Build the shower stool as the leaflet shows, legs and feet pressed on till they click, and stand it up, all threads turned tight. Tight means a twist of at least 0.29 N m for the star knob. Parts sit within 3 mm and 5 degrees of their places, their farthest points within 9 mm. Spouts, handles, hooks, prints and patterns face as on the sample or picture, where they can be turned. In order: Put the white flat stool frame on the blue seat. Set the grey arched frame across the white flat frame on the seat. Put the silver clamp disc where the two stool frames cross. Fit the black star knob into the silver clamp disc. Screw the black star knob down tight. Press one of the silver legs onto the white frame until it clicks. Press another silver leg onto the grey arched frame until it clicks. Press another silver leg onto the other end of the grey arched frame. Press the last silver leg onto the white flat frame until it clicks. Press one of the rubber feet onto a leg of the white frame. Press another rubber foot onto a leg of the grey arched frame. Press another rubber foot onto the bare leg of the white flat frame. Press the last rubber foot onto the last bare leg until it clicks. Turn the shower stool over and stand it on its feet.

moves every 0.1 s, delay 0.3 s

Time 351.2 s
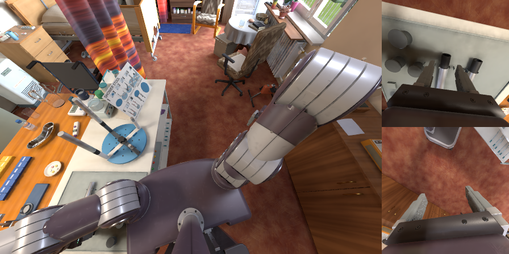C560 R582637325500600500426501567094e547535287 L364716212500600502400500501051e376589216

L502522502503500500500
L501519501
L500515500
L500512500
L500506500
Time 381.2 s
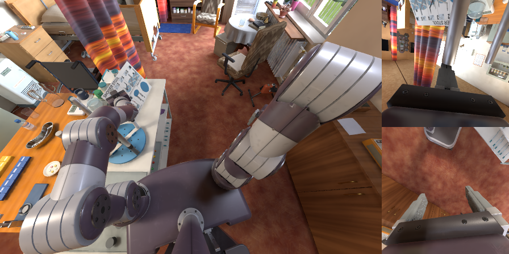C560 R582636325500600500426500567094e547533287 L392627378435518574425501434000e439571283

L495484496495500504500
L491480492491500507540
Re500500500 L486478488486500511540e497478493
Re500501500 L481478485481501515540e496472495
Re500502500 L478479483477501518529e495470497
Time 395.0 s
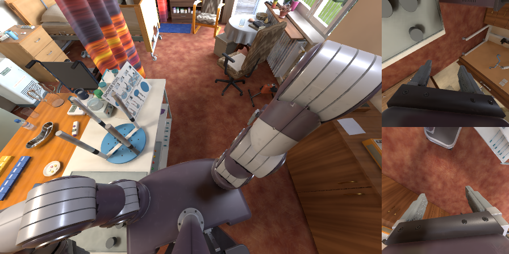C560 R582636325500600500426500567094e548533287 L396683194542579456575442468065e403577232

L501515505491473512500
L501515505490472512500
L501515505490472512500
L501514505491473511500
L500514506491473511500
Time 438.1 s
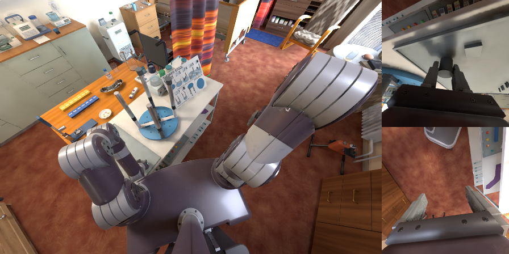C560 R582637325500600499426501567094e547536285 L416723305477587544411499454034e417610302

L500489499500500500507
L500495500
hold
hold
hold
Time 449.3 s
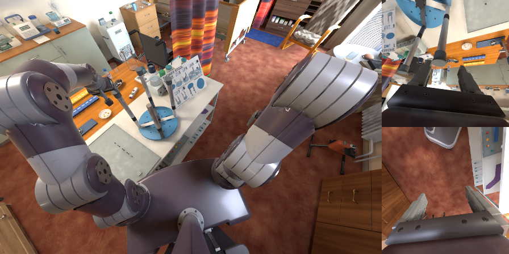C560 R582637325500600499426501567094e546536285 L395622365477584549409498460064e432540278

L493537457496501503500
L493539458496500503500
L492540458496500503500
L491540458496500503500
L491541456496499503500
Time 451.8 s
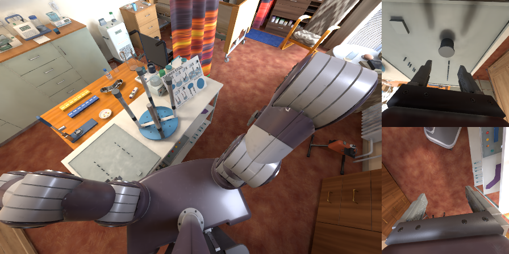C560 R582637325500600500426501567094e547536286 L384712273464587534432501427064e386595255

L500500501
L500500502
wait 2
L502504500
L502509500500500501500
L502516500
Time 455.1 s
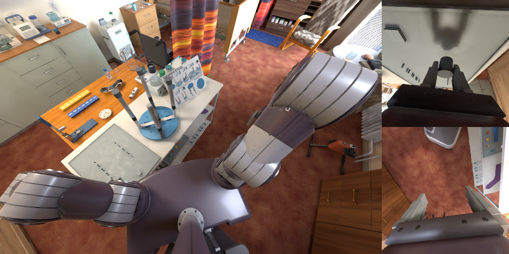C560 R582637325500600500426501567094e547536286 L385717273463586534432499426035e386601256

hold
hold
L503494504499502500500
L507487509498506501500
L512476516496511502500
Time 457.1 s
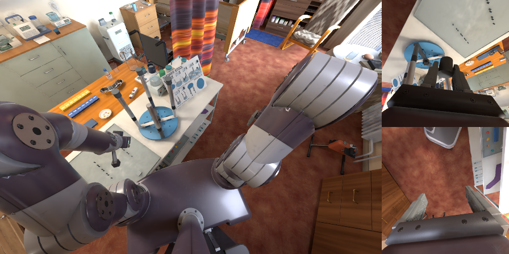C560 R582638325500600499426501567094e546537286 L417646319482589542402480499035e440535261

L529459540502507496500
L532468543502507494500
L533480545502508492500
L533491546503508491500
L528499540504507491500
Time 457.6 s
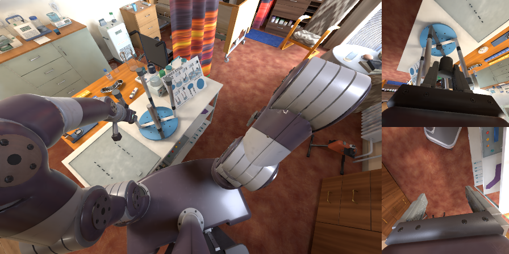C560 R582638325500600500426500567094e546538285 L431625339493589546402487511035e444532258

L521503530504505492500
L512504517503503495500
L505504506502501497500
L501502501
hold
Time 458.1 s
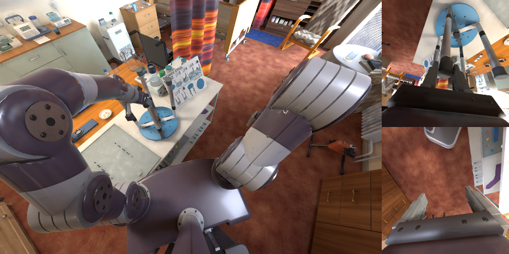C560 R582638325500600499426501567094e546537285 L444624356509587549402499521035e444535269

hold
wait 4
L499499498
hold
hold
hold
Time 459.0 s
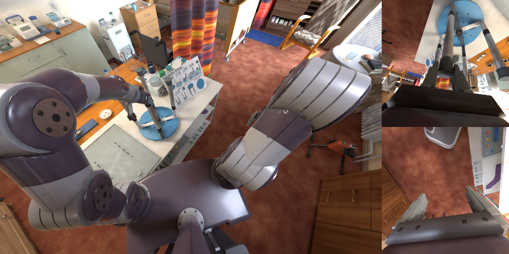C560 R582638325500600499426501567094e546538285 L445625358511586550402500521035e444536271

L499501500
L499502501
L499504502
L499506502
L499507501500500499500
L499507499500501499505
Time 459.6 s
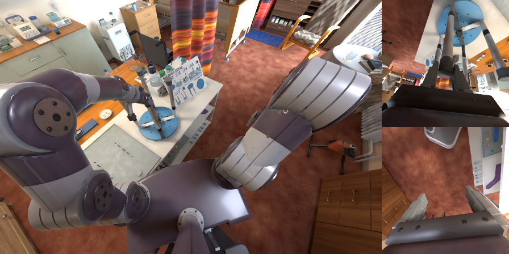C560 R582638325500600499426501567094e546537285 L444626358511586550402500521035e443536273

L500507499
L499508499
L499507500499500501490
L499507500499499500490
hold
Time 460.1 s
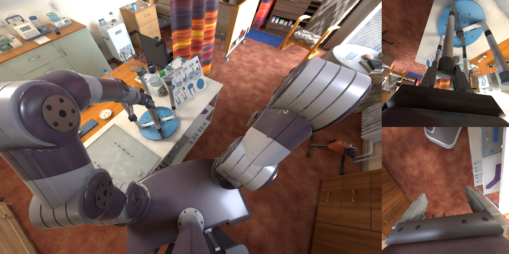C560 R582638325500600500426500567094e546538285 L444629359512586550402501522039e443537275

L499499499500500500500
L499499499
hold
hold
hold
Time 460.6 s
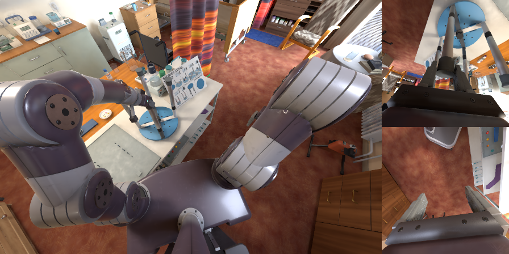C560 R582638325500600499426501567094e546537285 L444631358512586549402501522041e443538275

L499502500
L499505500
L499507499
L499508499500500500513
L499505500
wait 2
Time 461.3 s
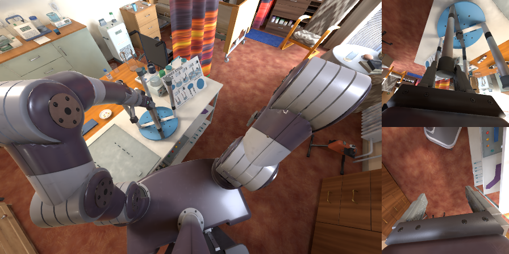C560 R582638325500600500426500567094e546537285 L444633358512586549402501522041e443538277

hold
L500495499
L500489499
L499482499
L499478499
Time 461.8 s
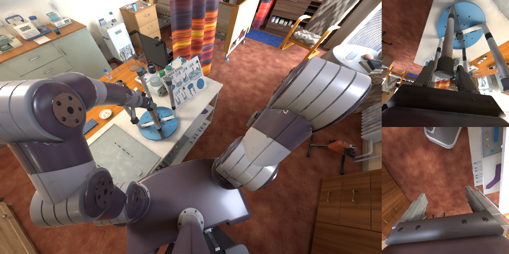C560 R582638325500600499426501567094e546538285 L444633359512586549402501522054e443539277

L499480500
L500484501
L500489501
L500493501500500500460
L500498501500500500460
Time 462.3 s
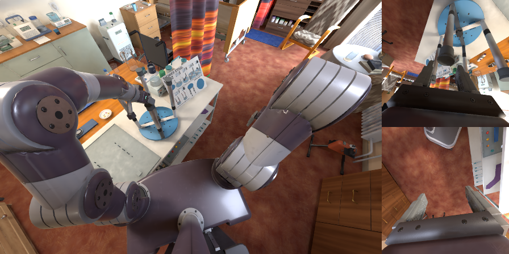C560 R582638325500600499426501567094e546538285 L444625359512586549402501522054e443536273

L500502500500500500460
L500504499500500500484
L500505499
L499508499
L499510499
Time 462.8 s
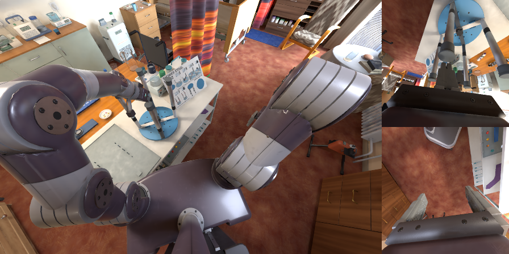C560 R582638325500600499426501567094e546538285 L445623359512586549402501522000e443536272

L499511499
L500513499
L500517498500500500500
L500522498
L500524499
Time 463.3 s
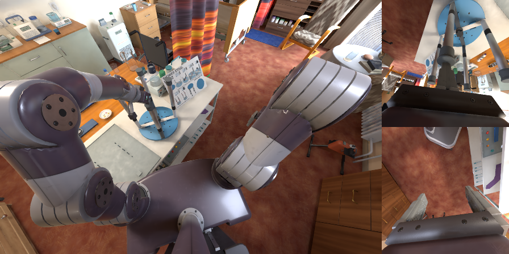C560 R582638325500600500426500567094e546538286 L444627360512586550402500522000e443537275

L498501503500500500510
L498501503499500500505
L498503503
hold
hold
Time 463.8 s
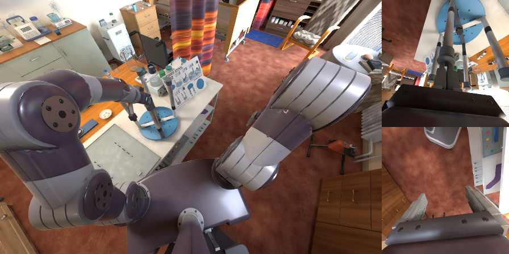C560 R582638325500600499426500567094e546538285 L444627360511584553402499522001e443537274

L499502500
L499501500
L499499500
R499500500500500500462
R497501501501497499500 L499496499
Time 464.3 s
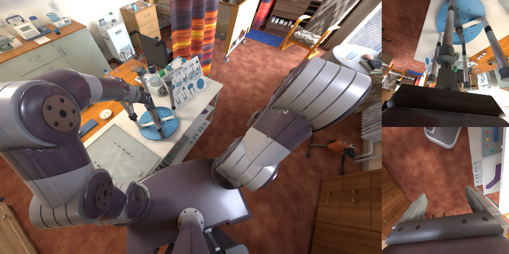C560 R582638325500600500426500567094e546537285 L444627361511584552402500521000e443537275

R495502503502493498500 L498492499
R492505506503486497500e499495502 L495486499501502504500e500499498
R488508509504479496500e500494504 L490481500502505509540e501494490
R485510512505473495500 L484478500504508514540e501493489
R483511513506471494500 L478478501505511519540
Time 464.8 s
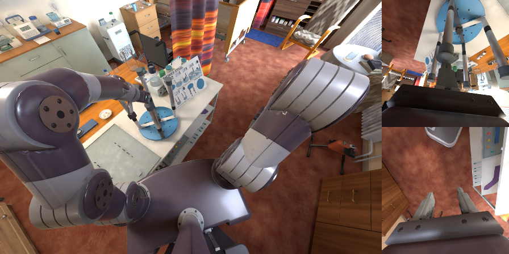C560 R580640326503600502419501558056e546537285 L443624361510585552403497523000e443536273

R482511514507470493500 L474483502506515523526
R481511514507469493500 L472489502507518525500
R481511515507468492500 L474499503508519525500
R481511515506470492500 L478508502508519524500
R485509511505477494500 L484511501505514519500
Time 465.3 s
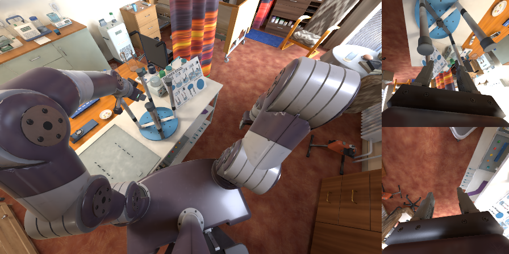C560 R572647334510598516401509508056e543538286 L432616362494580560419461543056e443535267

R491505507504485496500 L490510501503509512500
R493504505503489497500e504494514 L493509500502507509500e500515496
R493503505502490497500e505493514 L494508499502506508500e501520492
R494504505502491497500 L495509499502505508500
R493503505502491497500 L495509500502506508500
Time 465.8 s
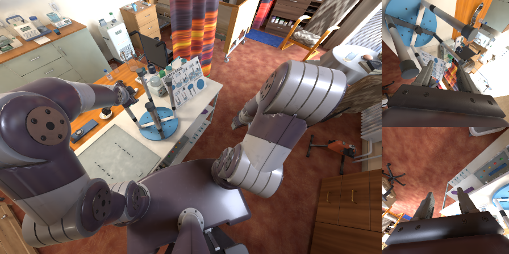C560 R565651340512595528407521471056e543538290 L425620363487571569447436556056e443538268

R490504506503488496500e501499512 L494511500503508510500e499510502
R488506508504484494500e501501514 L491515500503509514500e497506509
R487507510504482493500 L489519501503510517500e496504514
R485509512505478491500 L487523501504512522500e494508519
R481511514506474490500 L486527502504515526500
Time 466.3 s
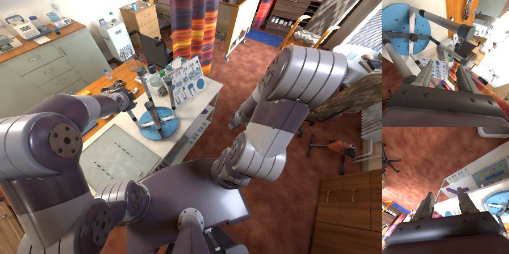C560 R561654344512593535417529452056e544538296 L422626364485565575469425559056e442545268

R478511515507471488500 L485530502505516527500
R478511516508471487500 L485530501505516527500
R478512516508471487500 L485532501505516527500
R477512517509471486500 L485533502505516527500
R477512517509472485500 L485534502506517526500
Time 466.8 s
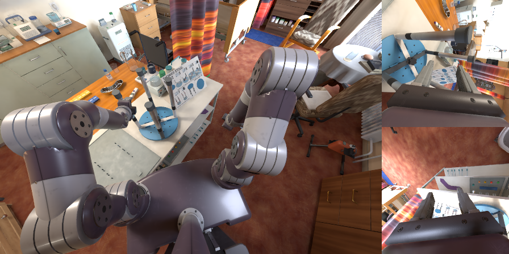C560 R552659350511586549451548427056e542542302 L415639365480552583516418555056e438551277

R477512516509472485500 L484536501506518527500
R476512516510473484500 L484538501507518527500
R477512516511475484500 L485538501507517525500
R476512516512475484500 L485540501508518524500
R475512517512474484500 L484541500509519525500
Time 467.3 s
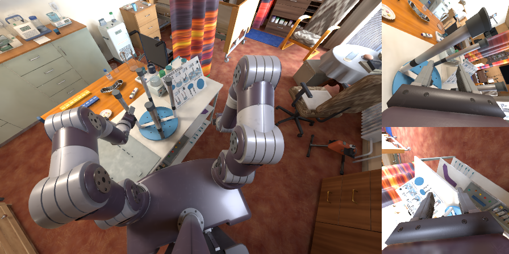C560 R540666360503575566509565425056e538552315 L406658366486534593569436534056e426571289

R474513517513474484500 L484543499511519524500
R473513518514475485500 L484543500512520521500
R471514519515475485500 L485543500512520519500
R470515519516475486500 L486543499513518516500
R470515518517475487500 L489540497511515513500
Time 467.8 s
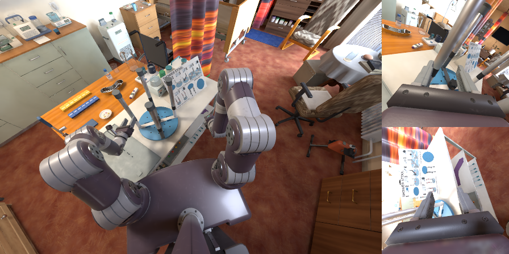C560 R527673370490560580560568457056e533568326 L398681367509515598596472496056e409602293

R469515518518475487500 L493533497508511509500
R469516518518475488500 L497522498505507505500
R469516518518475490500 L500513499
R468516519519475491500 L500506499
R466517519520475492500
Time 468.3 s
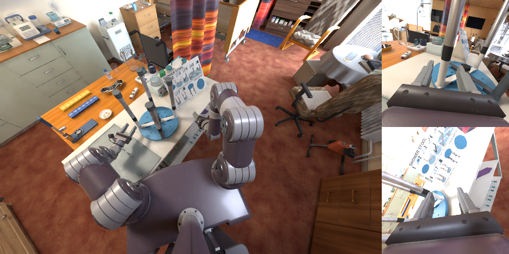C560 R508683382462538585585550516056e530593335 L393702367535499594594500465056e400644288

R465518518520475494500
R465518518521474496500
R467519517521475497500
R469520515519477499500
R475519511515481500500
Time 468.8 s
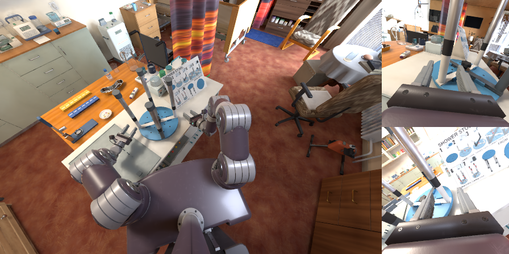C560 R489692392429515569570522568056e531616340 L392704366535500594594500465056e399646288

R483519508511486500500 L501499499
R491515504506492500500
R497510501502497500500
R500505500501499500500
R501502499
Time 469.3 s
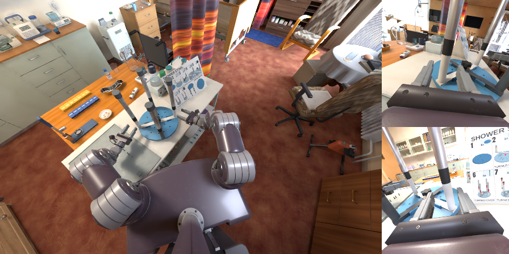C560 R477702398412500547547501588056e531639340 L392704366535500594594500465056e399646287

hold
hold
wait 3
L502498499
hold
hold
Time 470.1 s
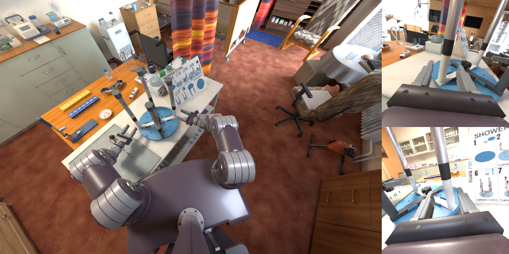C560 R476704398411500545545500589056e531644339 L392704366535500593593500465056e399646288

R500499500 L501499500
R498498502 L502498503
R496497504 L504498508
R492496508 L507498515
R487495511 L509498521
R484496512 L510498524
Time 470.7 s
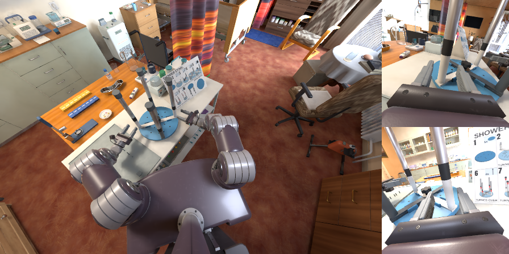C560 R476704399411500545545500589056e531644339 L393704367535500593593500465056e400646288

R482496511 L510498523
R482498510 L508498518
R483498508 L507499512500500500460
R488499505 L504499506500500500460
R494499503 L502499501500500500465
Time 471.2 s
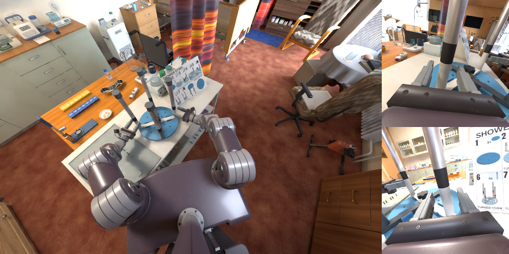C560 R468703405411500545545500589056e527647339 L397703378536500593593500464056e404648293

R498499501 L501499500
hold
hold
R501499499500500500460
R501498499500500500460
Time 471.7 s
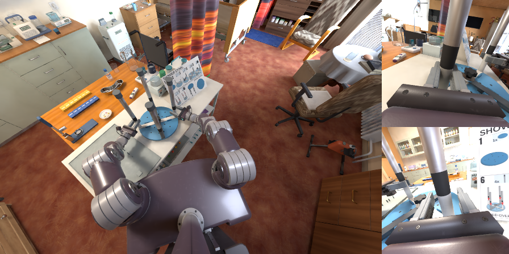C560 R462703408411500545545500589056e523650338 L398703382536500593593500464027e405649295

R501498499500500500462
hold
R500499499500500500500
hold
hold
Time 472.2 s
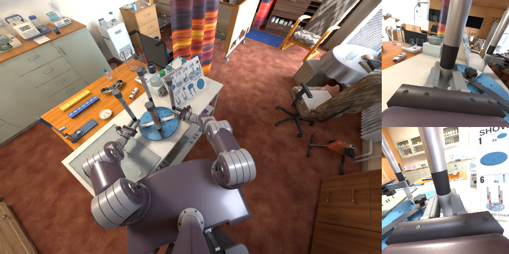C560 R462703408411500545545500589028e523650338 L398703382536500593593499464027e405649295

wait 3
R500496499 L502496499
R500493499 L502493499
R500487499 L502487499
R500480498499500500500 L502480498500500500500
R501473495498500499500 L503473495499500500500
R503468491496499499500 L504470492497501499500
R505467487492498498500 L506470488493502497500
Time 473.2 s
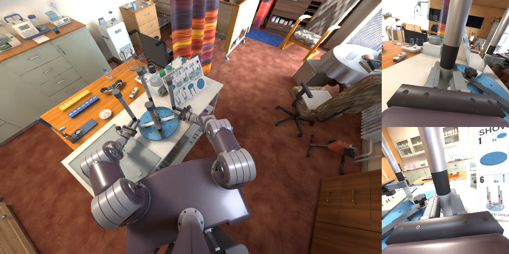C560 R463701407411501546546501589027e524644339 L399702381535501594594498465027e405643294

R506469484489496497500 L508469484490504496500
R507470481487494497500 L510470481489506495500
R508471479485492497500 L511472480487508494500
R508473480484492497500 L511474481486508493500
R507474482483492497500 L510475482486508492500
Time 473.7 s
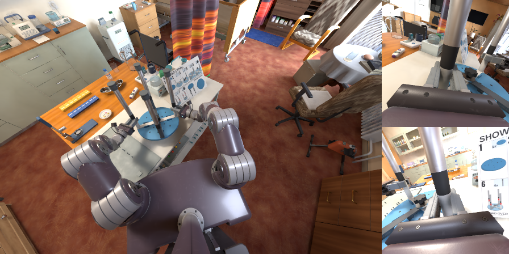C560 R465688401411514543545512589027e524617342 L401689375537514592593487465027e403619294

R506475484483492497500 L509477484485508491500
R505476485483493498500 L509478485485508491500
R505478486483494498500 L508479486486507491500
R505479487483494499500 L508480487487507491500
R505480488483494499500 L508481488487506491500
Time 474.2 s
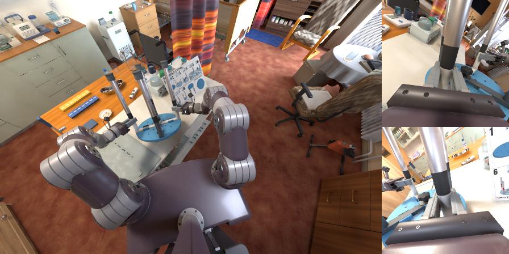C560 R469677391409533524536538585028e528597343 L406678366551532580584460462027e401599293

R504481488482495499500 L508482488487506490500
R504482488482495500500 L508482489487506489500
R504482489482495500500 L508483489487506489500
R503482490482496501500 L508483490488506488500
R503482490481496501500 L508483491488505487500
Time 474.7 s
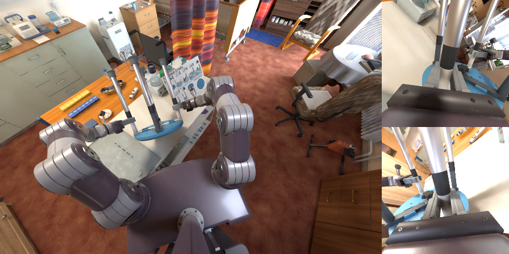C560 R472669385410543503532563570027e529588343 L409670360565542564571436470027e400590292

R502482491481496502500 L508483491487505487500
R502482492480497502500 L508482492487504486500
R502482493480498502500 L508483493488504486500
R501482493481498502500 L508483494488503486500
R500482494481499503500 L508483495488503486500
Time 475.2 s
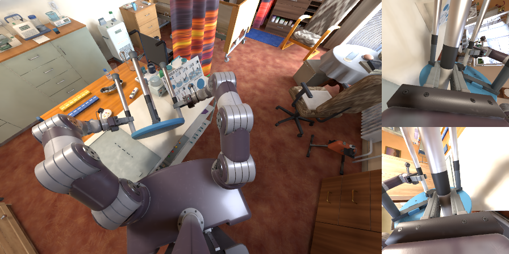C560 R473663381411544485531581550028e530586344 L411664356576543550556418485027e399587294

R500482494480500503500 L507482496488502485500
R500482495479500502500 L507482497488501485500
R499482495479500502500 L507482497488501485500
R498482497480501502500 L507482498488500485500
R498482498480501502500 L506482499488500486500
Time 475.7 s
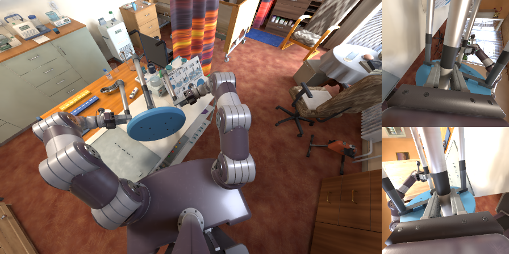C560 R475656379412536468531593519028e531588347 L412657353586535537534406509027e397588296

R498482498481502502500 L506482500488500486500
R498482499480503501500 L505481501487499486500
R498482501481503501500 L505482502488498486500
R498482501481503501500 L504482502488497486500
R498483502481504502500 L504483503489497486500
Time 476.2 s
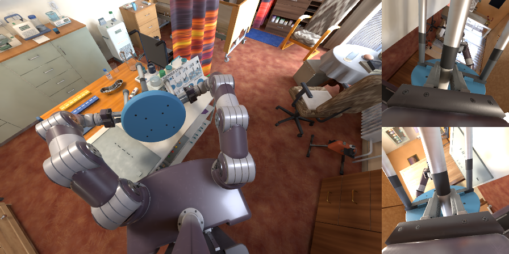C560 R475648378411521458531593479027e531593349 L413650353593520530508408537027e395591298

R497484503481505502500 L503483504489496486500
R497484504481506501500 L503483505488495486500
R497485505481506501500 L502484506488495487500
R497487506481506500500 L501486507487494487500
R497488507481507499500 L501487508487494487500
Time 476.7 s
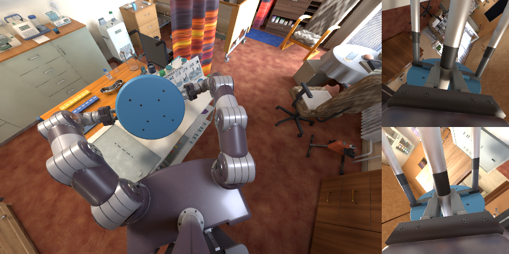C560 R474641380409508458531579447028e532595350 L413643355594508532486422561027e395592299

R496490508482507499500 L500490509488493488500
R496493509482507499500 L500492510488493489500
R495496510482507498500 L499495511487493490500
R495498511482508498500 L498497512486493490500
R494502512483508497500 L498501514486492490500
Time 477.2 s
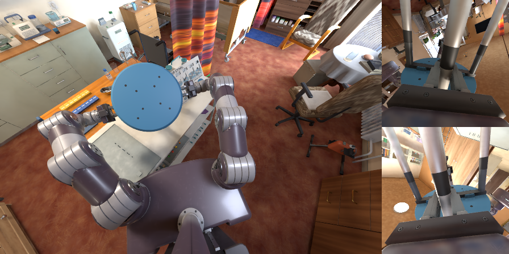C560 R473638385406499466528556422028e532595350 L412639359592499540466444576027e394592299

R493506514483508497500 L497505515486492491500
R492509515484506496500 L497509516487494492500
R492513517485505496500 L496512518487495493500
R492515515487504496500 L496514517489497495500
R493516512490503497500 L498515514492498496500
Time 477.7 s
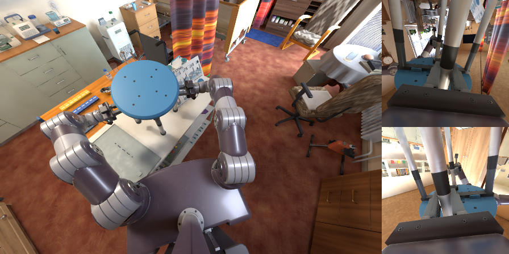C560 R470641392402497478520525405027e532599351 L409641366586497551449476583027e394595300

R495515507494502498500 L500514509496498497500
R497513503497502499500 L501513505498498498500
R498511500 L502510502
R499509498500501500500 L503509500
R499507498 L503506500
